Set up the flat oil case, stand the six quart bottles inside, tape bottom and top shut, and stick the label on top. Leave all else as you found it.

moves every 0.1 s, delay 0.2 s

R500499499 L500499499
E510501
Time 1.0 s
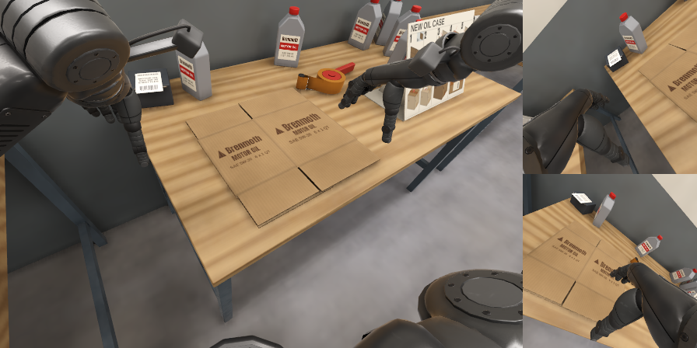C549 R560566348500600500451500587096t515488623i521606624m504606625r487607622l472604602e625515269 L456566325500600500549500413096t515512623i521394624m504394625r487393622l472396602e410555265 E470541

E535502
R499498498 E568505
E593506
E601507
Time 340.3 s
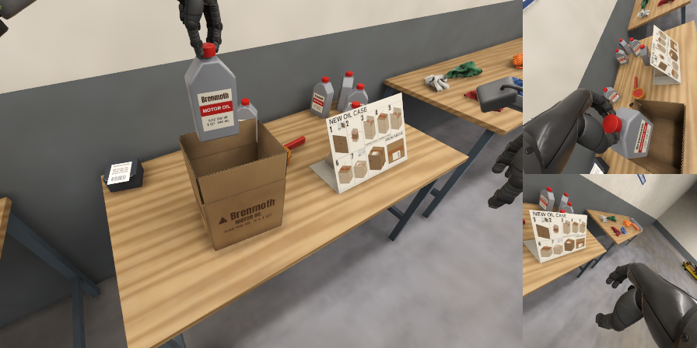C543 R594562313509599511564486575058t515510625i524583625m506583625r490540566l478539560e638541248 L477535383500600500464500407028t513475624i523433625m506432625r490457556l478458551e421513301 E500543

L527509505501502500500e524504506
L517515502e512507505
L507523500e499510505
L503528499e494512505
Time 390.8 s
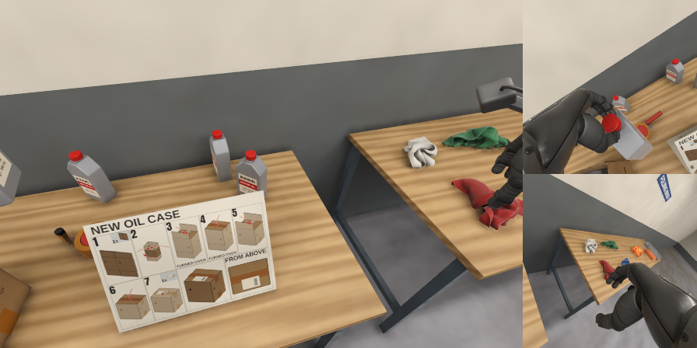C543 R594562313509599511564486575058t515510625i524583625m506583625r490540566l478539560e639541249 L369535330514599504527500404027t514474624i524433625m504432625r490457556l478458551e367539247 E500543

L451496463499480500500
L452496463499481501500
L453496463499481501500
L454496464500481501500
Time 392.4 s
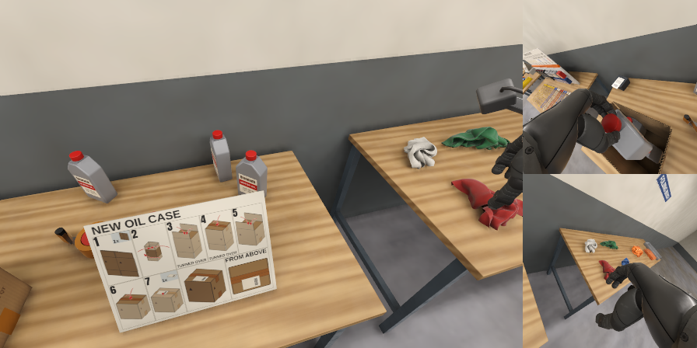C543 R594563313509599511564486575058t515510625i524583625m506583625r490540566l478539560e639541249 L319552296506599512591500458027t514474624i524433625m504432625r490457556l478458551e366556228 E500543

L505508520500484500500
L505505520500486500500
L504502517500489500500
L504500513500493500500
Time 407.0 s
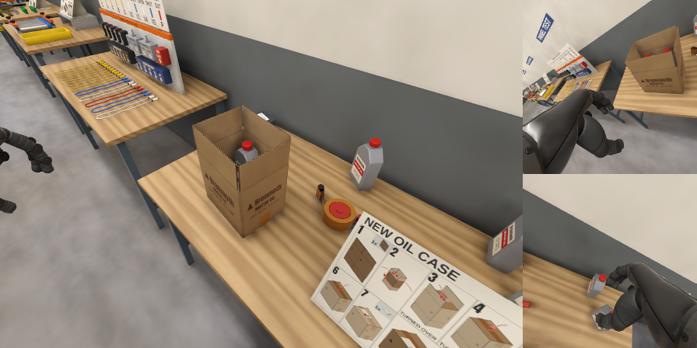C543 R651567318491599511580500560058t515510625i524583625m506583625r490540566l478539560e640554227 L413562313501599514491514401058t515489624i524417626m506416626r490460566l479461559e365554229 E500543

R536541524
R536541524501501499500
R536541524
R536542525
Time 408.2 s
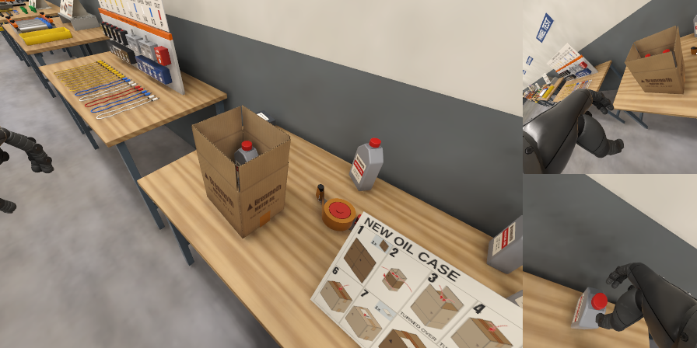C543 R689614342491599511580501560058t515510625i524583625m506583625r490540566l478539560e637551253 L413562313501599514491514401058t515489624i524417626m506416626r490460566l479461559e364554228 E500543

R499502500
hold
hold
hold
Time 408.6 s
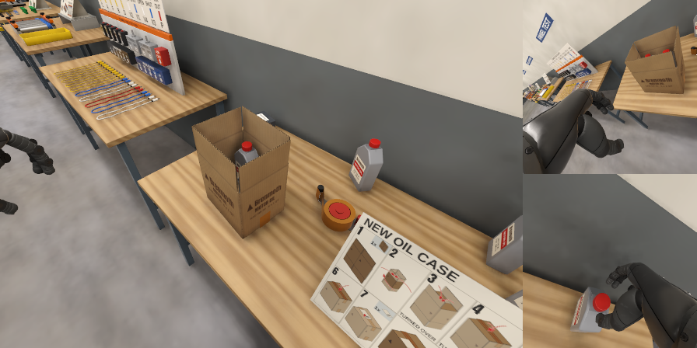C543 R690618342492599511580500560058t515510625i524583625m506583625r490540566l478539560e637552256 L413563313501599514491514401058t515489624i524417626m506416626r490460566l479461559e364554228 E500543

hold
hold
hold
R499498500
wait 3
R499506500t500503500i500497500m500497500
R499514500499501500500t500508500i500492500m500492500
R499521500t500512500i500488500m500488500
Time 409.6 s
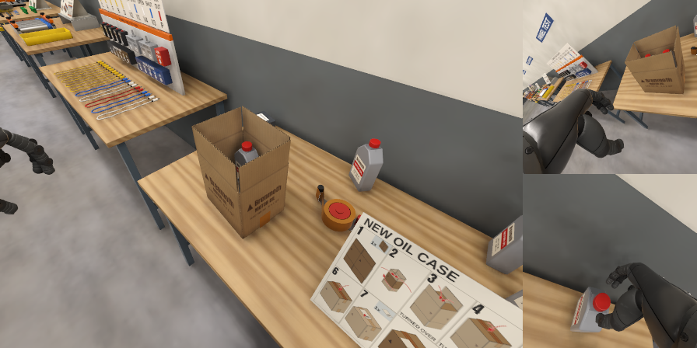C543 R690618342492599511580500559058t515510625i524583625m506583625r490540566l478539560e637552256 L413563313501599514491514401058t515489624i524417626m506416626r490460566l479461559e364554228 E500543

R499522500t500511500i500488500m500488500
R500516500t500511500i500488500m500488500
R499508500t500510500i500489500
Rt501506498i499496499m500496498l500500499
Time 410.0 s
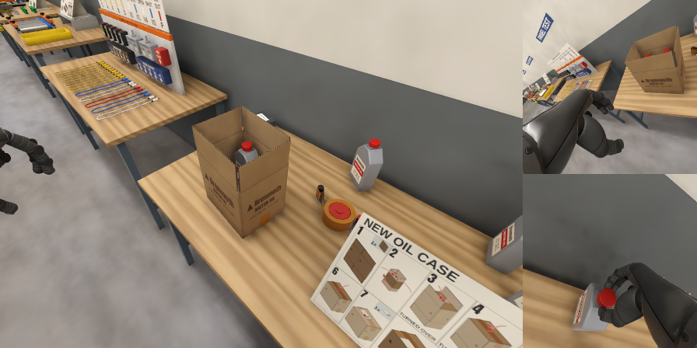C543 R690626342492599511581500559033t515522625i524570626m506570626r490540566l478539560e636554258 L413563313501599514491514401058t515489624i524417626m506416626r490460566l479461559e364554228 E500543

R498503500t502525492i498490496m499489495r500501498l501500498
Rt504539483i497481492m499481491r500500497l501500497
Rt505543480i497478491m499479490r500500497
Rt506543480i497477492m500477491r500500497l501500497
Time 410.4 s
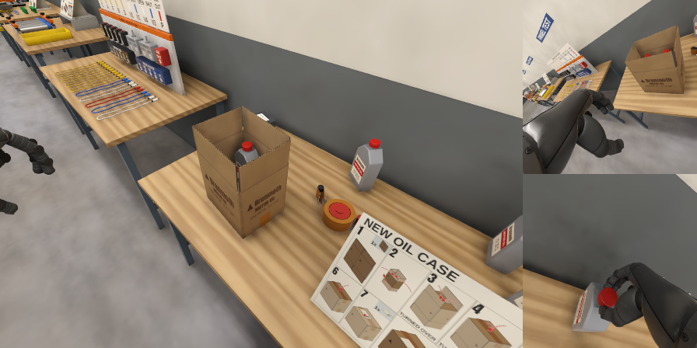C543 R690627342492599511581500559029t515524624i524568625m506568625r490541565l479539559e636555259 L413563313501599514491514401058t515489624i524417626m506416626r490460566l479461559e365554229 E500543

Rr500500497
Ri496476492r500500497l501500498
Rm498477490r500500497l500500498
hold
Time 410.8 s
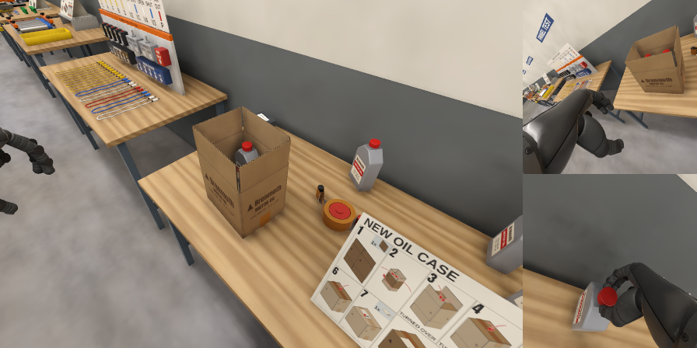C543 R691627342492599511581500559028t516525624i525568625m508568625r490540561l479539555e636555259 L413563313501599514491514401058t515489624i524417626m506416626r490460566l479461559e365554229 E500543

Ri496476491r500501497l500501498
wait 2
Rr499501499l500501499
R499500501
R499496501
R499491501r500502499l500501499
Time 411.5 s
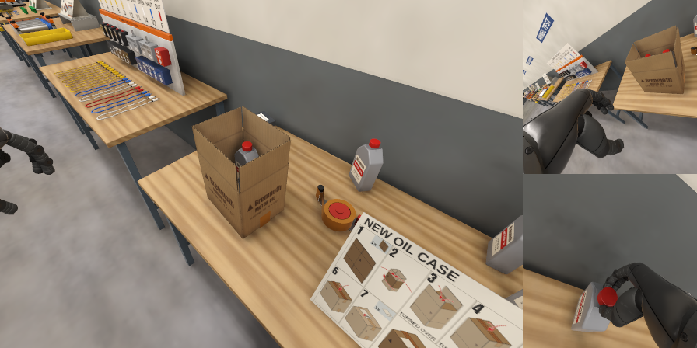C543 R691627342492599511581500559028t515525624i525567626m506568625r490541557l479540552e636555259 L413563313501599514491514401058t515489624i524417626m506416626r490460566l479461559e365554229 E500543

R499485501
R498479501501500500500
R498481500
R498485499
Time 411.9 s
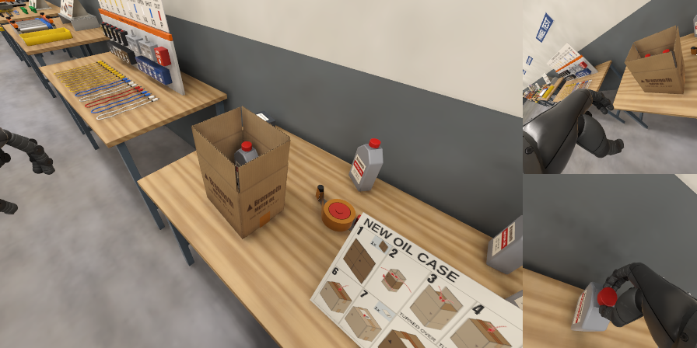C543 R690626342492599510581501559028t515525624i526567626m506568625r490543556l478542551e635554257 L413563313501599514491514401058t515489624i524417626m506416626r490460566l479461559e364554228 E500543

hold
hold
hold
R498492501
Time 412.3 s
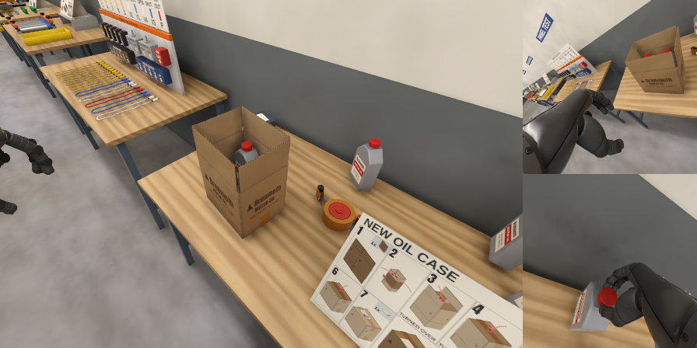C543 R690621342492599511581500559028t515525624i526567626m506568625r490543556l478542551e636553256 L412563313501599514491514401058t515489624i524417626m506416626r490460566l479461559e364554228 E500543

R497486501500499500500
R493476502500498500500
R488467503500497500500
R482456506500495500500
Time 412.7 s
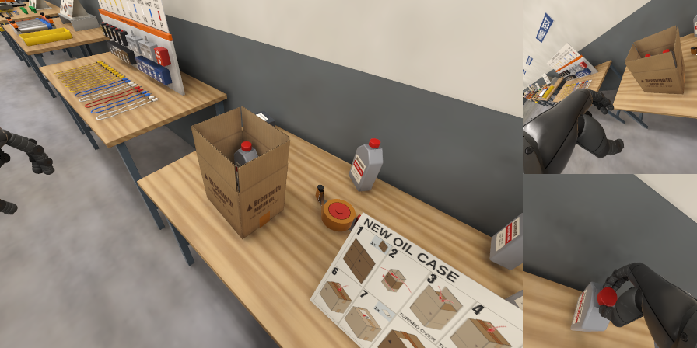C543 R690620342492599511581500559028t515525624i526567626m506568625r490543556l478542551e636553256 L412563313501599514491514401058t515489624i524417626m506416626r490460566l479461559e364554228 E500543

R477449508500493500500
R472444511500491500500t507543479
R470442512500491500500
R469442512500491500500e499487501 Le499500501
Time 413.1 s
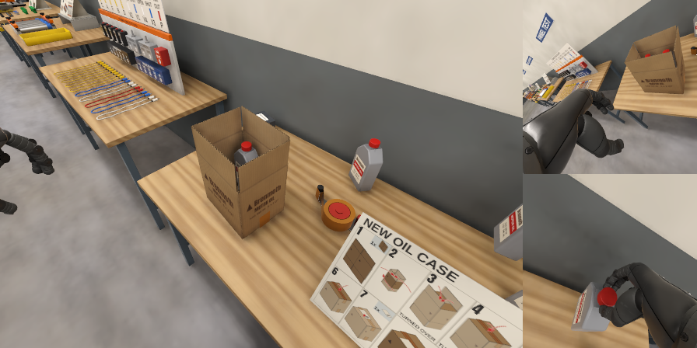C543 R684607344491599510577500564028t515525624i526567626m506568625r490543556l478542551e637550252 L412563313501599514491514401058t515489624i524417626m506416626r490460566l479461559e364554228 E500543

R468442513500490500500e497485504
R467442513500490500500
R467442513500490500500
R466441513500490500500t505543479i495475490m499478490
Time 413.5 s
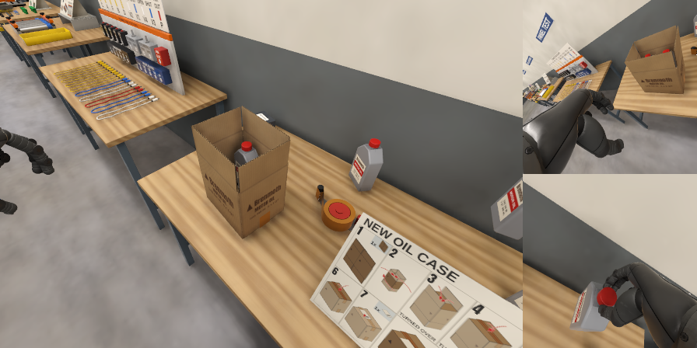C543 R673586349490599509569500573027t517525624i526567626m506568625r490543556l478542551e637545252 L412563313501599514491514401058t515489624i524417626m506416626r490460566l479461559e364554228 E500543

R465442513500490500500
R464444513500490501500
R462445514500490501500
R461447514500491500500e487476520
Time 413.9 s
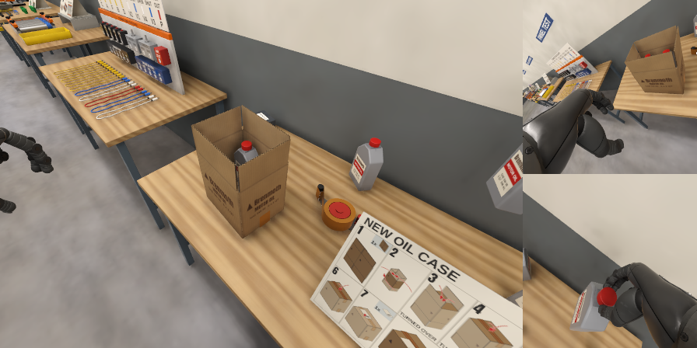C543 R661565354490599507559500581028t516525624i525567626m507568625r490543556l478542551e635539257 L413562313501599514491514401058t515489624i524417626m506416626r490460566l479461559e364554228 E500543

R459449514501491500500e486475519
R457455515501491500500e485477519
R453463515500490500500e484480520
R449473517500490500500e484483519
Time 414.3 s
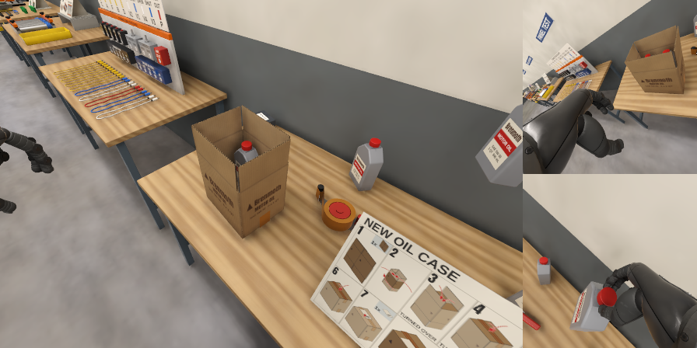C543 R647546359488599506548500588028t517525624i525567626m507568625r490543556l478542551e631531264 L413562313501599514491514401058t515489624i524417626m506416626r490460566l479461559e364554228 E500543

R445480518500490500500
R442488518500490500500
R439492518500490500500
R438496517500491500500
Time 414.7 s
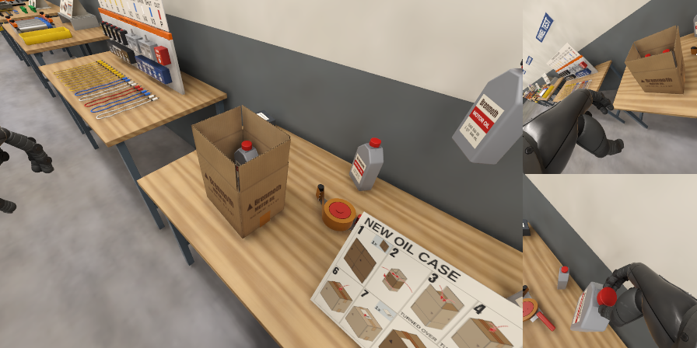C543 R629536366488599505537500593028t516525624i525567626m507568625r490543556l478542551e625524271 L413562313501599514491514401058t515489624i524417626m506416626r490460566l479461559e364554228 E500543

R439496517500491500500e483492517
R439496515500491500500e481491519
R439495514501491500500e480491519
R438495513501490500500e478492520
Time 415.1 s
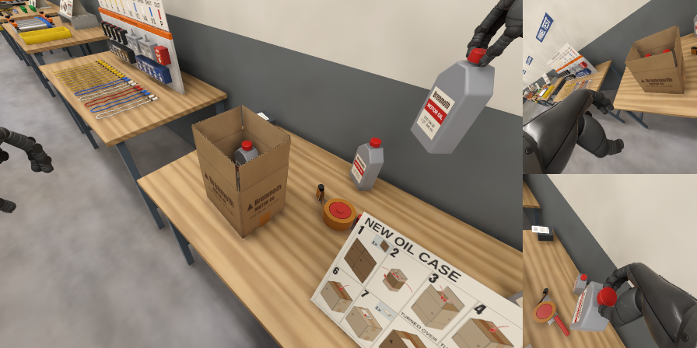C543 R606535373487599503524500597028t517525624i525567626m507568625r490543556l478542551e620522279 L413562313501599514491514401058t515489624i524417626m506416626r490460566l479461559e364554228 E500543

R438496512501490500500e477494520
R439496510500490501500e475494521
R438496509500491501500e473494520
R438495508500491500500e470494520
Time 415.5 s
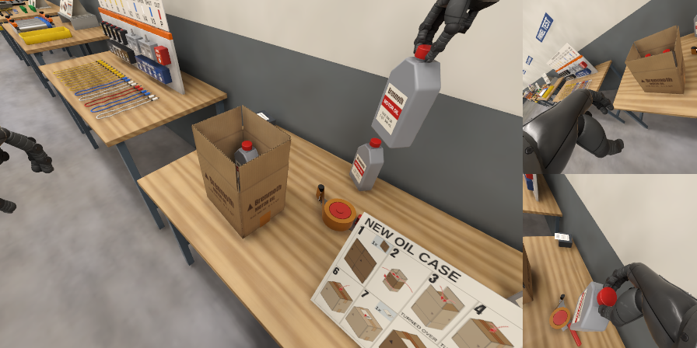C543 R583535379488599502512500599028t517525624i525567626m507568625r490543556l478542551e612519286 L413562313501599514491514401058t515489624i524417626m506416626r490460566l479461559e365554228 E500543

R438496507500491500500e468493519
R438496505500490500500e467494518
R438496504501490500500e466494517
R438496502501490500500e464496517
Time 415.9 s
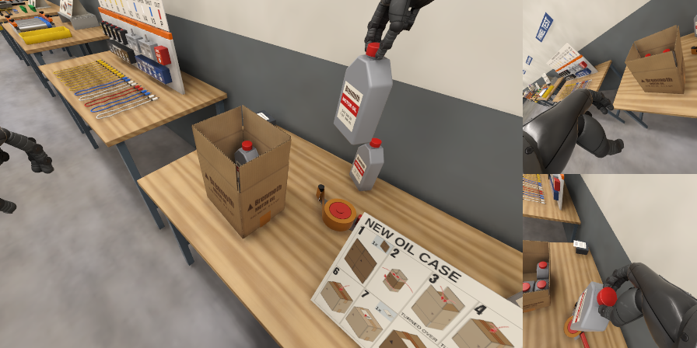C543 R559535383487599500500500600028t516525624i525567626m507568625r490543556l478542551e601517294 L413562313501599514491514401058t515489624i524417626m506416626r490460566l479461559e365554228 E500543

R438496501500491500500e461496515
R438496499500491501500e460496514
R437496497500491501500e458496513
R438496496501490500500e458499510
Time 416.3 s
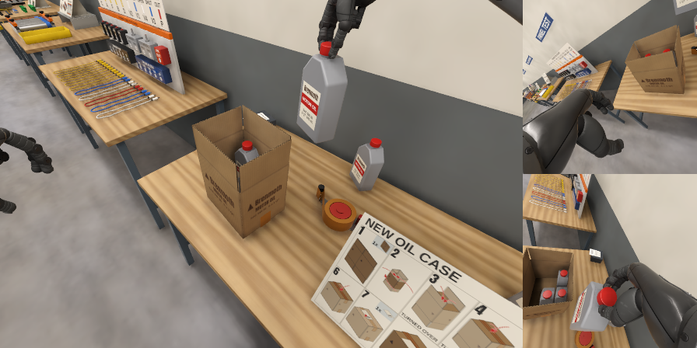C543 R535535385488599498487500599028t517525624i525567626m507568625r490543556l478542551e588515301 L413562313501599514491514401058t515489624i524417626m506416626r490460566l479461559e365554228 E500543

R438496494501490500500e455498509
R440496493501491500500e454499506
R443497492500491501500e454499504
R450500492500492501500e460503502
